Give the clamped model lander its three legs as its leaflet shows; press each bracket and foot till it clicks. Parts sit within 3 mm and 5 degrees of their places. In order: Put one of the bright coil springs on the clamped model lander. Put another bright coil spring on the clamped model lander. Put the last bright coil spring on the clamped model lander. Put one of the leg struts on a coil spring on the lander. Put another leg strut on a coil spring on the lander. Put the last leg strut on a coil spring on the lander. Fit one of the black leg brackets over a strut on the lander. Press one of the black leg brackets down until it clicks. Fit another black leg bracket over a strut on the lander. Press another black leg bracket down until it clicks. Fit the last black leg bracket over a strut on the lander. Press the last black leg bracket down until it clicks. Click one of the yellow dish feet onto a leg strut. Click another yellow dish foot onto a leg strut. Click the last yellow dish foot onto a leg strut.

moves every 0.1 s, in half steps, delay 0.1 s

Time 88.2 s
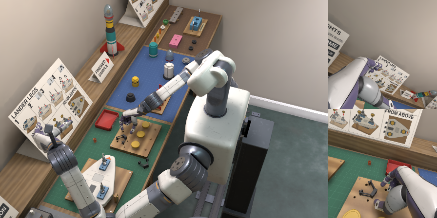C546 R460868567478590462413500550022t515521624i515572626m507543574r490540566l479539560e558793612 L409751472514526596596474493096t515512623i521394624m504394625r487393622l472396602e459806400

R502510498490534508500
hold
hold
hold
hold
R497512495500504498500
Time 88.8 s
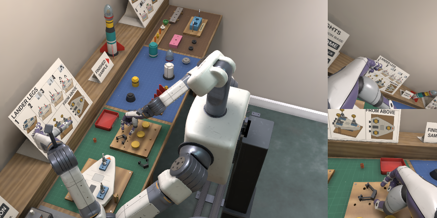C546 R460869567467586462424500565022t515521624i515572626m507543574r490540566l479539560e561799610 L409751472514526596596474493096t515512623i521394624m504394625r487393622l472396602e459806400

R494524489502506498500
R493532485
R491528486
R492522491
R494516491
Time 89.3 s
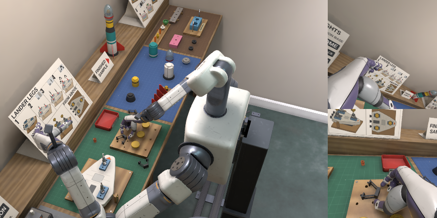C546 R459874564467587463426500567022t515521624i515572626m507543574r490540566l479539560e559804607 L409751472514526596596474493096t515512623i521394624m504394625r487393622l472396602e459806400

R497510497
hold
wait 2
Rt500506500i500494500
hold
Ri500494500
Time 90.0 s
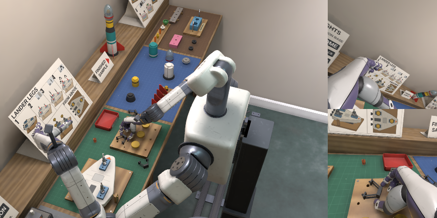C546 R458876564467587463426500567020t515522624i515572626m507543574r490540566l479539560e558805606 L409751472514526596596474493096t515512623i521394624m504394625r487393622l472396602e459806400

Rt500504500i500494500
Rt500504500i500494500
Rt500504500i500496500
Rt500508498i501492497m500500499l500500499
Rt502516495i503484494m500500497r500500497l500500497
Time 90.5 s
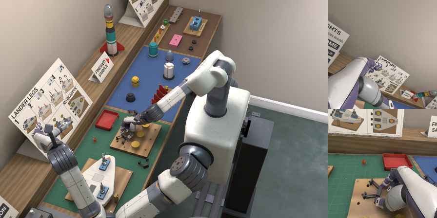C546 R458876563467587463426500567011t515528625i515565626m507543574r490540566l479539560e558805606 L409751472514526596596474493096t515512623i521394624m504394625r487393622l472396602e459806400

Rt502523492i504477491
Rm500500497
R500496500t502523492m500500497r500500497l501501497
R500490500m500500497
R500480500m500500497r500500497
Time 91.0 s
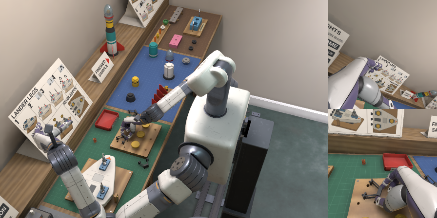C546 R458876563467587463426500567009t515529624i515563625m507544570r490540562l479539556e558805606 L409751472514526596596474493096t515512623i521394624m504394625r487393622l472396602e459806400

R500474500m500500497r500500497l500500498
R500468500
R500468500m500500497r499501497l500500498
R500474500
Rm500500497l500501498
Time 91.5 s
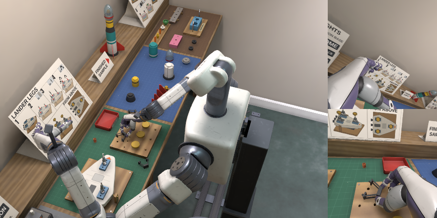C546 R458870564467587464426500567009t515529624i515563625m507544566r490540558l479540553e559803608 L409751472514526596596474493096t515512623i521394624m504394625r487393622l472396602e459806400

hold
Rm500501498r500501499l500501499
hold
R498494498e493492504
R492464490505492495500r500502499
R482430475510482492500
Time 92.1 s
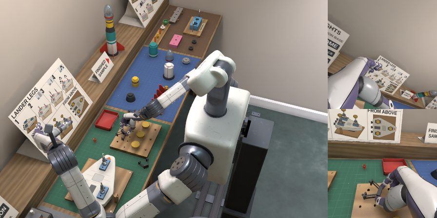C546 R458868563467587463426500567009t515529624i515563625m507545563r490542556l478541551e559802608 L409751472514526596596474493096t515512623i521394624m504394625r487393622l472396602e459806400

R473408459519468486500
R468404445527460482500
R464410438533454481500
R464422438533452483500e402458490
R464434434534452485500
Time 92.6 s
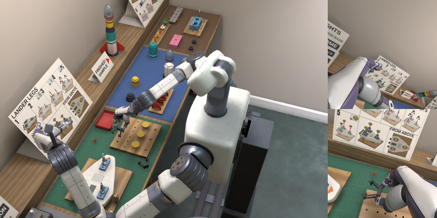C546 R453849554485595473412499547009t515529624i515563625m507545563r490543556l478541551e545794610 L409751472514526596596474493096t515512623i521394624m504394625r487393622l472396602e459806400

R464444434536452488500
R465454430537452490500
R463460430538452494500
R463466430536454496500
R467472429537454500500
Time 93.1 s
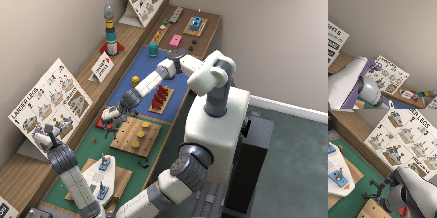C546 R445836539500600499400500510009t515529624i515563625m507545563r490543556l478541551e522786603 L409751472514526596596474493096t515512623i521394624m504394625r487393622l472396602e459806400

R467476429538452504500e421468447
R469478429538452506500
R467480429537452509500
R469484429535454511500
R469486429532454516500
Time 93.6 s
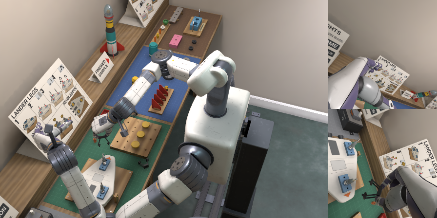C546 R436830524492596528404500471009t515529624i515563625m507545563r490543556l478541551e504779591 L409751472514526596596474493096t515512623i521394624m504394625r487393622l472396602e459806400

R469486429532452518500e454476448
R469488429531452520500e459476450
R468488427529452522500e463478451
R468492425526454525500e470488455
R465496422526452527500e472492453
